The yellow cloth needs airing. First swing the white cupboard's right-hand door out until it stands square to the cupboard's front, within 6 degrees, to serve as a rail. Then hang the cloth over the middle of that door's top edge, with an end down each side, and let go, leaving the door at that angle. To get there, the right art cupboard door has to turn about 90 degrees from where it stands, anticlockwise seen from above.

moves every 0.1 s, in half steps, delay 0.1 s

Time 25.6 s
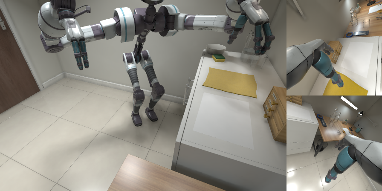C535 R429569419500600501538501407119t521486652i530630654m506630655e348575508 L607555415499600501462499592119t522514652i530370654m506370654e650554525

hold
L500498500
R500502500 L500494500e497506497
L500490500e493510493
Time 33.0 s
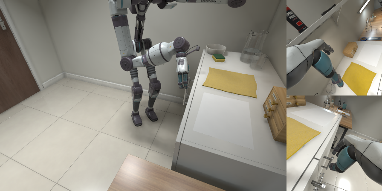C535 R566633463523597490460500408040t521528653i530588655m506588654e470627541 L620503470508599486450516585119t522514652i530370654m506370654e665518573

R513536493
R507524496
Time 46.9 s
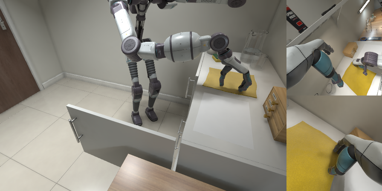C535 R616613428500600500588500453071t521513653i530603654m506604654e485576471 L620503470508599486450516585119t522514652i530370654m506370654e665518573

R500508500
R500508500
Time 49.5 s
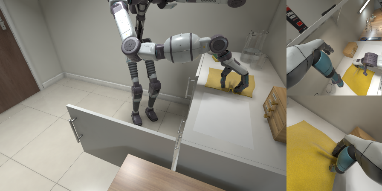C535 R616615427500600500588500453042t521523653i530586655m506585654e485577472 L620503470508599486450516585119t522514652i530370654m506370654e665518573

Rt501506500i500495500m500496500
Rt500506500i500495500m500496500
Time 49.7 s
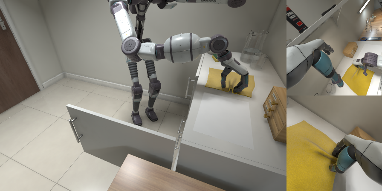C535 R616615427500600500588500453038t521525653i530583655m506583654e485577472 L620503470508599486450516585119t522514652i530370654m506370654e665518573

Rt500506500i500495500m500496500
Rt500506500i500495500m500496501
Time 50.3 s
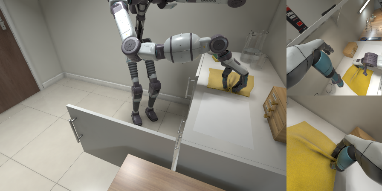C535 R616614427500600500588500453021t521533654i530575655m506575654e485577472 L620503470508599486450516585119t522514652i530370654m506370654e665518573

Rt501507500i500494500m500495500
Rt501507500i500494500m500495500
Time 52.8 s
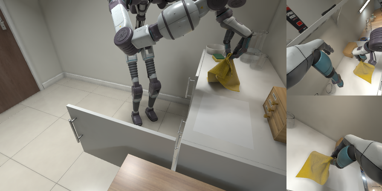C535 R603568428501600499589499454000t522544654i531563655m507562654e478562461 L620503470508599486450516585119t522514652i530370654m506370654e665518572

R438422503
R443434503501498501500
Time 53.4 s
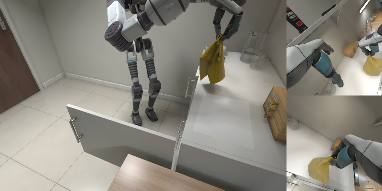C535 R587548429500600499590499456000t522544654i531563655m507561654e468554456 L620503470508599486450516585119t522514652i530370654m506370654e665518572

hold
R501500499
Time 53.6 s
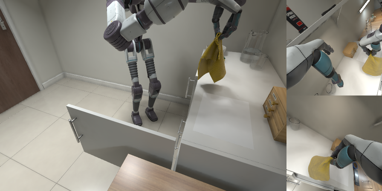C535 R586547430500600499590499456000t522544654i531563655m507561654e467553455 L620503470508599486450516585119t522514652i530370654m506370654e665518572

hold
hold
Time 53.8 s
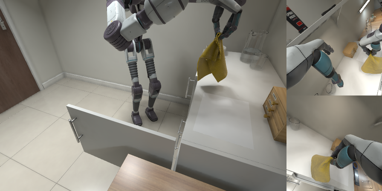C535 R586547429500600500590500456000t522544654i531563655m507561654e467553455 L620503470508599486450516585119t522514652i530370654m506370654e665518572

hold
R479500498
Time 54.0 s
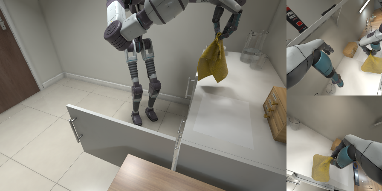C535 R586547429500600500590500456000t522544654i531563655m507561654e467553455 L620503470508599486450516585119t522514652i530370654m506370654e665518572

R453502497
R422502492500498500500
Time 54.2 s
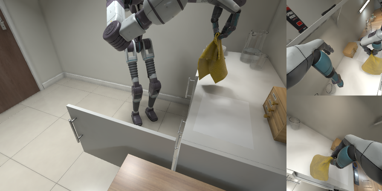C535 R583547429500600499590500456000t522544654i531563655m507561654e466553455 L621503470508599486450516585119t522514652i530370654m506370654e665518572

R404502490
R392502488501496501500
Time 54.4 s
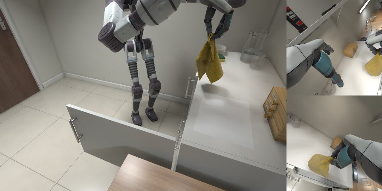C535 R575547428500600499590499457000t522544654i531563655m507561654e460555455 L621503470508599486450516585119t522514652i530370654m506370654e665518573

R389504488
R389508485501496501500
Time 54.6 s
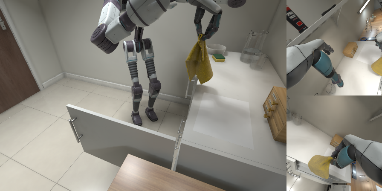C535 R563548427500600499591499458000t522544654i531563655m507561654e450557455 L620503470508599486450516585119t522514652i530370654m506370654e665518573

R389512482
R389520480501498501500
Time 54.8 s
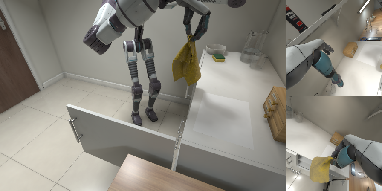C535 R551549426500600499591499459000t522544654i531563655m507561654e439558457 L620503470508599486450516585119t522514652i530370654m506370654e665518573

R392526477501498501500
R395534474
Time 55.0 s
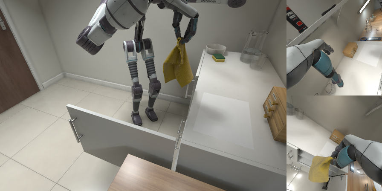C535 R540551423500600499591499460000t522544654i531563655m507561654e429560459 L620503470508599486450516585119t522514652i530370654m506370654e665518573

R399540470501498501500
R404548466
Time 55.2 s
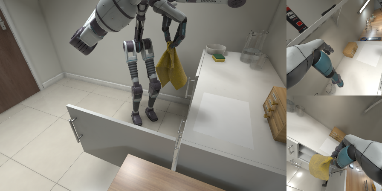C535 R529555421500600499592499460000t522544654i531563655m507561654e418561463 L620503470508599486450516585119t522514652i530370654m506370654e665518573

R408552465e415504540
R411556462
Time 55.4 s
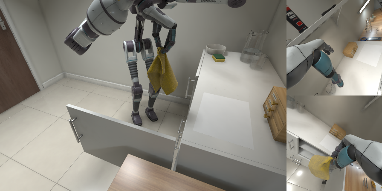C535 R518560417500600499592500461000t522544654i531563655m507561654e409563467 L620503470508599486450516585119t522514652i530370654m506370654e665518573

R411558462
R413560461
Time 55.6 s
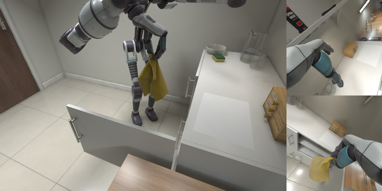C535 R509566413500600499592500461000t522544654i531563655m507561654e401563472 L620503470508599486450516585119t522514652i530370654m506370654e665518573

R413560461
R415556458
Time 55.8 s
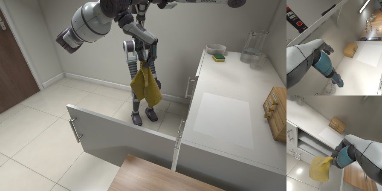C535 R500572409500600499592500461000t522544654i531563655m507561654e393563476 L620503470508599486450516585119t522514652i530370654m506370654e665518573

R418554455
R424546450
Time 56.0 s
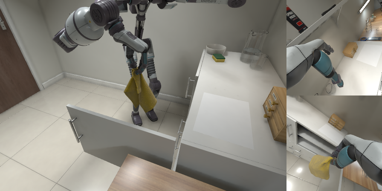C535 R490578405500600500592500461000t522544654i531563655m507561654e388564480 L620503470508599486450516585119t522514652i530370654m506370654e665518573

R430542445
R439532436
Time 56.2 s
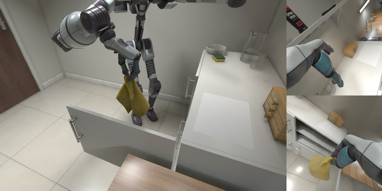C535 R482583399500600500592500461000t522544654i531563655m507561654e384563483 L620503470508599486450516585119t522514652i530370654m506370654e665518573

R446526433
R456516429
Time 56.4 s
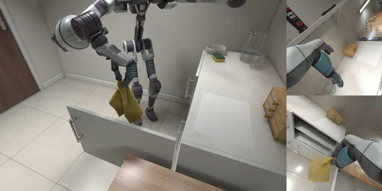C535 R476586392500600500592500461000t522544654i531563655m507561654e384563483 L620503470508599486450516585119t522514652i530370654m506370654e665518573

R464512428
R469508428
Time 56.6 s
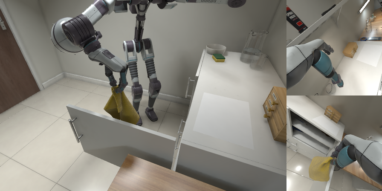C535 R471588384500600500592500461000t522544654i531563655m507561654e385563482 L620503470508599486450516585119t522514652i530370654m506370654e665518572

R472510431
R473516435
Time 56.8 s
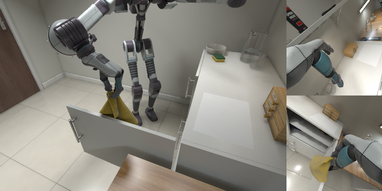C535 R468589377500600500592500461000t522544654i531563655m507561654e389562479 L620503470508599486450516585119t522514652i530370654m506370654e665518572

R474522437
R476528441
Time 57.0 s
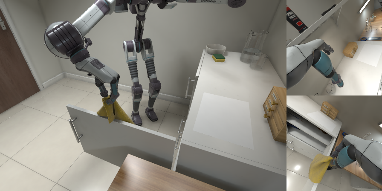C535 R465591370500600500592500461000t522544654i531563655m507561654e393562476 L620503470508599486450516585119t522514652i530370654m506370654e665518572

R478534447
R481540450
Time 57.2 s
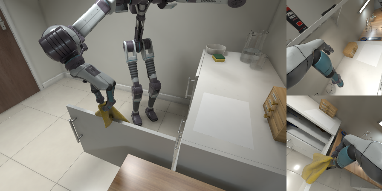C535 R462594364500600500592500461000t522544654i531563655m507561654e397561473 L620503470508599486450516585119t522514652i530370654m506370654e665518572

R482540451
R483544458
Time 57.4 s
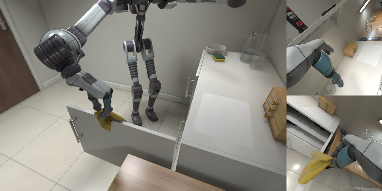C535 R460599358500600500592500461000t522544654i531563655m507561654e401561470 L620503470508599486450516585119t522514652i530370654m506370654e665518572

R486548464
R490554474
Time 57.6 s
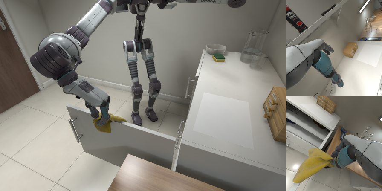C535 R458603354500600500592500461000t522544654i531563655m507561654e405560468 L620503470508599486450516585119t522514652i530370654m506370654e665518572

R494554484
R501556499
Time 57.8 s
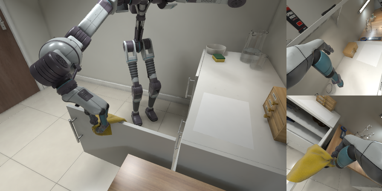C535 R457609352500600500592500461000t522544654i531563655m507561654e408561467 L620503470508599486450516585119t522514652i530370654m506370654e665518572

R505556509
R505554514
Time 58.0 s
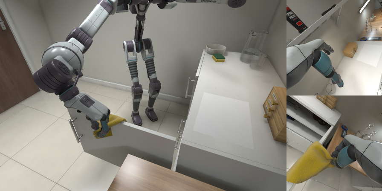C535 R458615352500600500592500461000t522544654i531563655m507561654e410562467 L620503470508599486450516585119t522514652i530370654m506370654e665518572

R506552516
R508544515
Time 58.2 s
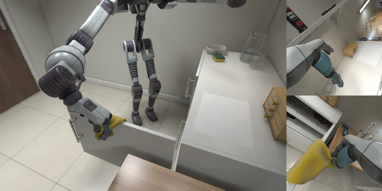C535 R458621354500600500592500461000t522544654i531563655m507561654e410565468 L620503470508599486450516585119t522514652i530370654m506370654e665518572

R507534513
R503518506
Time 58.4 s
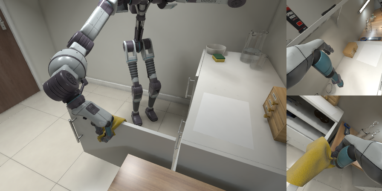C535 R459626355500600500592500461000t522544654i531563655m507561654e410568470 L620503470508599486450516585119t522514652i530370654m506370654e665518572

hold
hold
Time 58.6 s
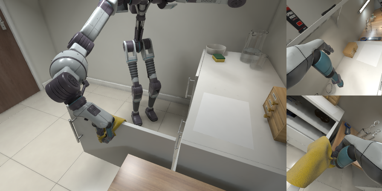C535 R459627355500600500592500461000t522544654i531563655m507561654e410569471 L620503470508599486450516585119t522514652i530370654m506370654e665518572

R501500501
Rt504537484i497475488
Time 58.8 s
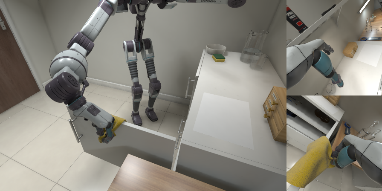C535 R459627356500600500592500461000t522544654i531563655m507561654e410569471 L620503470508599486450516585119t522514652i530370654m506370654e665518572

R500502500t502522492i498491496m499502499
R499502499t500491500i499517502m499523502
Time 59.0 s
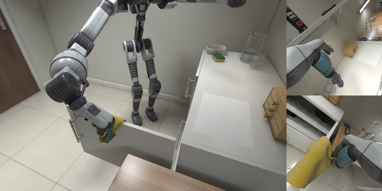C535 R459627356500600500592500461000t522544654i531563655m507561654e409569471 L620503470508599486450516585119t522514652i530370654m506370654e665518572

R500502497t499469500i499537500m499538502
R500502497t500463500i500538498m500533500
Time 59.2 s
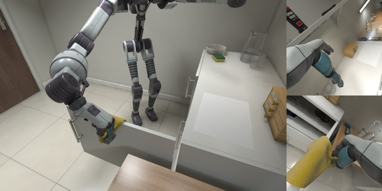C535 R459628355500600500592500461009t521543653i530571656m506574655e410569471 L620503470508599486450516585119t522514652i530370654m506370654e665518572

R500502497t500473499i500526497m500518499
R497500497t500491499i500509498m500509499
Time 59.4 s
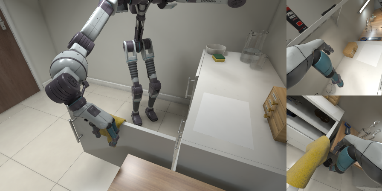C535 R459628355500600500592500461062t521516654i530599655m506597655e410569471 L620503470508599486450516585119t522514652i530370654m506370654e665518572

R493488490i500502500
R487476482t500501500i500500501
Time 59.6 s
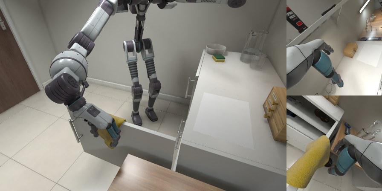C535 R459627355500600500592500461071t521511653i530603654m506601654e410569470 L620503470508599486450516585119t522514652i530370654m506370654e665518572

R480460478e498468483
R472448482
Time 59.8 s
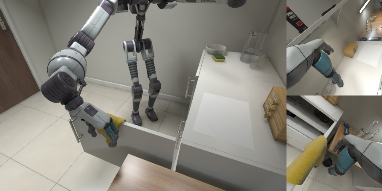C535 R457624353500600500592500461071t521512653i530604655m506603654e411567469 L620503470508599486450516585119t522514652i530370654m506370654e665518572

R462438494
R456432508
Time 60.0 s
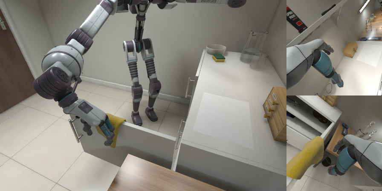C535 R454618351500600500592500461071t521512653i530604655m506603654e410563467 L620503470508599486450516585119t522514652i530370654m506370654e665518572

R448428520
R446426530
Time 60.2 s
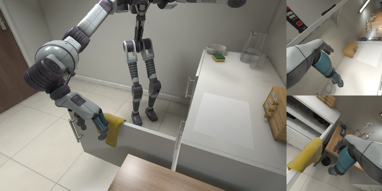C535 R449611352500600499592500461071t521512653i530604655m506603654e406561468 L620503470508599486450516585119t522514652i530370654m506370654e665518572

R446428536
R449432536
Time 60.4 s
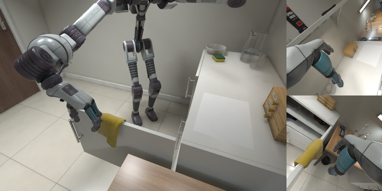C535 R443603356500600499592500461071t521512653i530604655m506603654e399559470 L620503470508599486450516585119t522514652i530370654m506370654e665518572

R455440531
R461450525
